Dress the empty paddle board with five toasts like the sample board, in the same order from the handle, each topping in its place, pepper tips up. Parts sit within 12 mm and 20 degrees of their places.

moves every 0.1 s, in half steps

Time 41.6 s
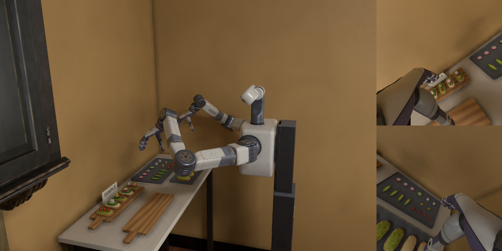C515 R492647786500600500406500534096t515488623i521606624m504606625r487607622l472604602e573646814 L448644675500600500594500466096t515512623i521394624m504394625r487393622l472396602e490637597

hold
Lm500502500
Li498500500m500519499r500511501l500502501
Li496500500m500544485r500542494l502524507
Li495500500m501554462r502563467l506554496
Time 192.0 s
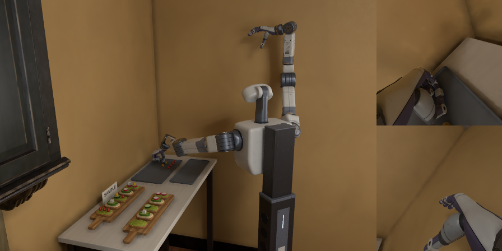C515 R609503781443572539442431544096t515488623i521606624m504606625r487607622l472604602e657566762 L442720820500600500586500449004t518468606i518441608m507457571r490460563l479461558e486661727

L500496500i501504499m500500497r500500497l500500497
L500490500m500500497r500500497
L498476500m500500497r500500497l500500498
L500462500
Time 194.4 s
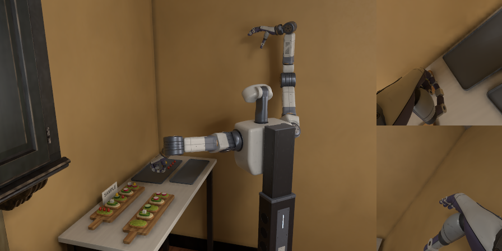C515 R609503781443572539442431544096t515488623i521606624m504606625r487607622l472604602e657566762 L450696707500600501594500465004t518467606i518441608m507456565r490458557l478459552e480621619

L509508361498494500500
L510518363498494500500e605446429
L508528376500494500500
L507534396
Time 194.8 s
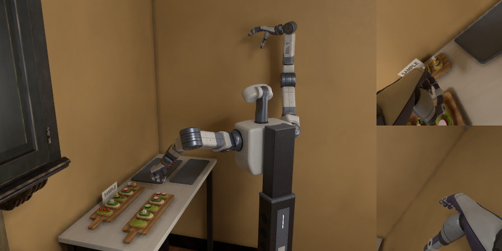C515 R609503781443572539442431544096t515488623i521606624m504606625r487607622l472604602e657566762 L452699680500600500595500468004t518467606i518441608m507456565r490458557l478459552e501610604

L504528430500498498500
L501516465
hold
hold
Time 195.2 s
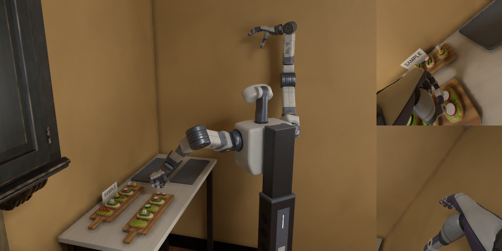C515 R609503781443572539442431544096t515488623i521606624m504606625r487607622l472604602e657566762 L453703671501600500595500469004t518467606i518441608m507456565r490458557l478459552e507608601

hold
L500512498500498500500
L497522497498496502500
L495528497
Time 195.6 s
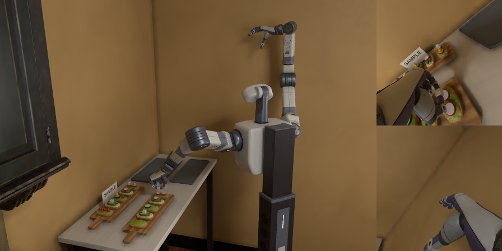C515 R609503781443572539442431544096t515488623i521606624m504606625r487607622l472604602e657566762 L453704671500600500595500470004t518467606i518441608m507456565r490458557l478459552e506610601

L496526499
L498522498
L500516500t501499499
Lt500499500i500501500
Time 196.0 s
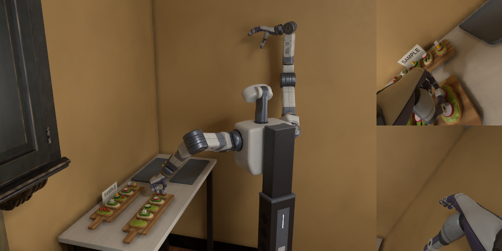C515 R609503781443573539442431544096t515488623i521606624m504606625r487607622l472604602e657566762 L452709670500600500596500471004t518467606i518441608m507456565r490458557l478459552e504614601

Lt500501500i500499500
Lt500504501i500497500
Lt499506501i499495499
Lt499506499i499493499m500501504r500500503l500501503
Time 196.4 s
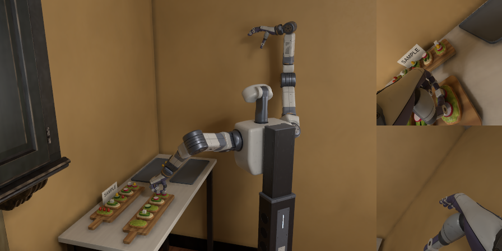C515 R609503781443572539442431544096t515488623i521606624m504606625r487607622l472604602e657566762 L452709670500600500596500471010t518471607i518437608m507456565r490458557l478459552e504614601

Lt499502499i499496500m500500506r500500504
Lt500499499m500500506r500500504
Lm500500505r500503504l500500502
L500494500m500500504r500502504
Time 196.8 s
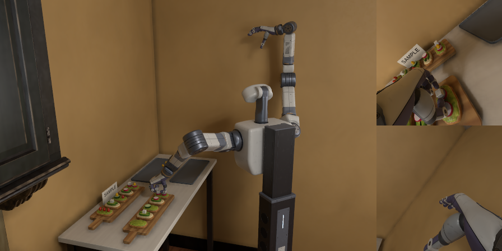C515 R609503781443572539442431544096t515488623i521606624m504606625r487607622l472604602e657566762 L452709670500600500596500471013t517473606i517433608m507456572r490459562l478460555e504614601

L500484500l501500502
L500470500r500500502
L500456502t500502500i500499499l500500502
L501432504500502500500r500500501l500500502
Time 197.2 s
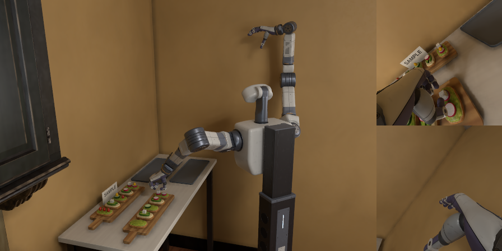C515 R609503781443572539442431544096t515488623i521606624m504606625r487607622l472604602e657566762 L452705670499600499596500471013t517473606i517433608m507456574r490460565l479460557e506610601

L501412512500504500500i500499500
L503408544500508500500
L507420582502512500500l501501501e481466528
L508452613502512500500e438504536
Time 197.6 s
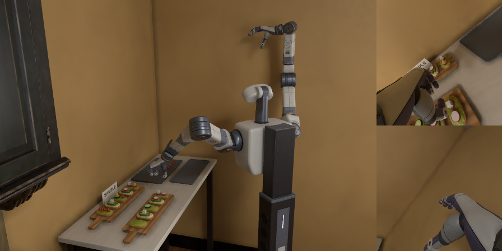C515 R609503781443572539442431544096t515488623i521606624m504606625r487607622l472604602e657566762 L453687679499600500594501466015t517474606i517432608m507456574r490460566l478460559e508598605

L507480629500512500500e404534547
L508498635500512498500e384554561
L509502637500512500500
L509502637500512500500
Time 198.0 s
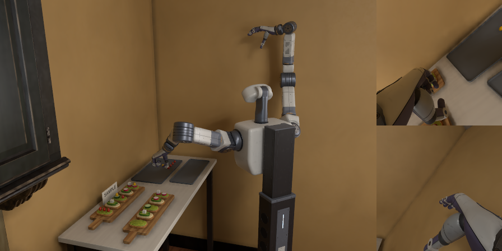C515 R608503781443573539442431544096t515488623i521606624m504606625r487607622l472604602e657566762 L454684705500600499591500458015t517474606i517432608m507456574r490460566l479461560e487607617

L511500639500512500500
L509500639502512500500
L509502637502512502500
L509502637500512502500
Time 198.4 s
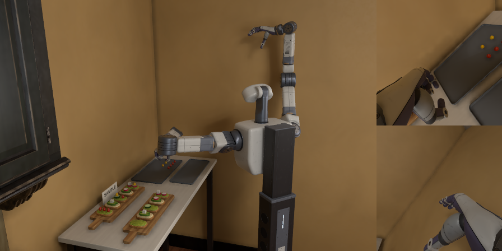C515 R609503781443572539442431544096t515488623i521606624m504606625r487607622l472604602e657566762 L456684733500600500587500451015t517474606i517432608m507456574r490460566l479461560e468630637

L511502637500512500500
L513500638500512500500e478616648
L513500636500512500500
L513500636500512502500
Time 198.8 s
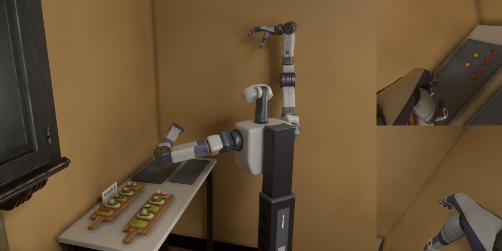C515 R609503781443573539442431544096t515488623i521606624m504606625r487607622l472604602e657566761 L458684760500600499583499444015t517474606i517432608m507456574r490460566l479461560e462654666

L511502630502512502500
L510502612502510502500
L506500587500508502500
L504500548
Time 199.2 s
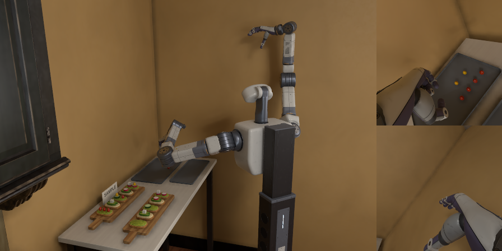C515 R609503781443573539442431544096t515488623i521606624m504606625r487607622l472604602e657566761 L460684783500600499579500438015t517474606i517432608m507456574r490460566l479461560e466661689

L502500518502502500500
hold
hold
hold
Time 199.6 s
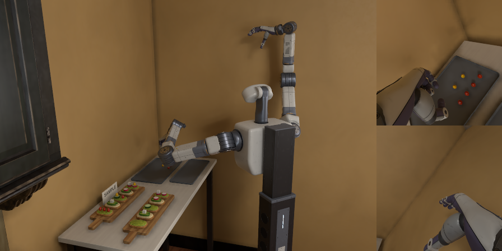C515 R609503781443572539442431544096t515488623i521606624m504606625r487607622l472604602e657566761 L460684785500600500578500438015t517474606i517432608m507456574r490460566l479461560e467662691

R500496502 L500496500
R500484502e500484502 L500484500e498480498
R500468498e501468504 L500466500e500462498
R499452496e500452498 L502452500e500452500
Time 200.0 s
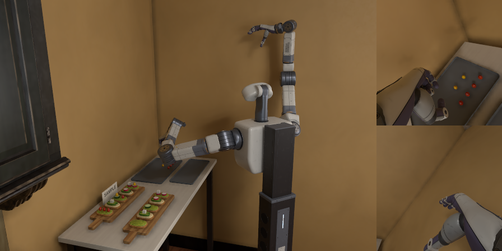C515 R609500781443573539442431544096t515488623i521606624m504606625r487607622l472604602e657562761 L460681785500600500578500438015t517474606i517432608m507456574r490460566l479461560e466658691

R502442498e497444484 L502444500e500450502
R500444500e497446486 L500446500e500452502
R500452500e499452496 L500450500e500454500
R498458502e501458504 L500458500e500456500
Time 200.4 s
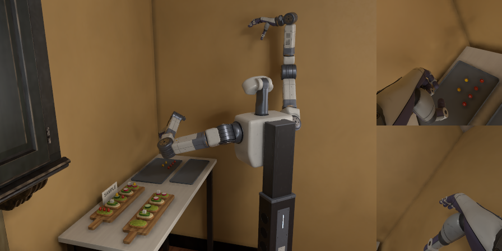C515 R609490781443573539442431544096t515488623i521606624m504606625r487607622l472604602e656552759 L460671785500600500578500438015t517474606i517432608m507456574r490460566l479461560e466648691

R500458502e501458504 L500458502e500456500
R500460502e502460508 L500462500e500456498
R500472500e504470518 L500470500e501462496
Re503486516
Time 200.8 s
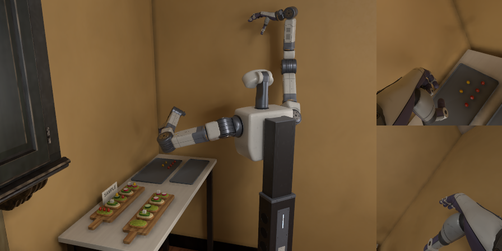C515 R609482781443572539442431544096t515488623i521606624m504606625r487607622l472604602e657544761 L460663785500600500578500438015t517474606i517432608m507456574r490460566l479461560e466640691

R500498500
hold
hold
hold
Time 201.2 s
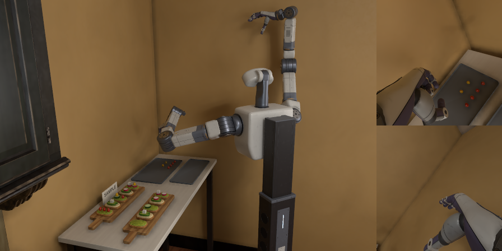C515 R609481781443573539442431544096t515488623i521606624m504606625r487607622l472604602e657544762 L460663785500600500578500438015t517474606i517432608m507456574r490460566l479461560e466639691

L502522498500506500500
L502550498500514500500
L502582500500522500500
L500600500500528500500
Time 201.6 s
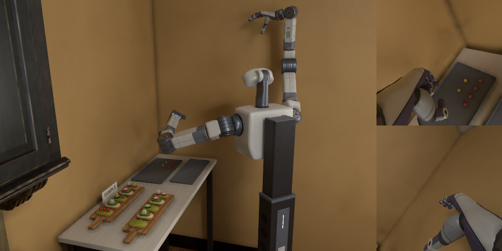C515 R609481781443572539442431544096t515488623i521606624m504606625r487607622l472604602e657544761 L461671785500600500573500431015t517474606i517432608m507456574r490460566l479461560e467642687

L502614498500530500500
L502618498500532500500
L502618498502532500500
L502612498502530500500e508522480
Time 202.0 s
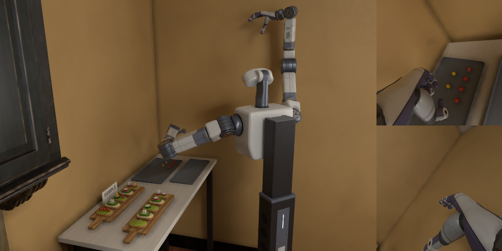C515 R609481781443572539442431544096t515488623i521606624m504606625r487607622l472604602e657544761 L461692785500600499558499419015t517474606i517432608m507456574r490460566l479461560e468648681

L502594498502526500500
L502572500500520500500
L502542500
hold
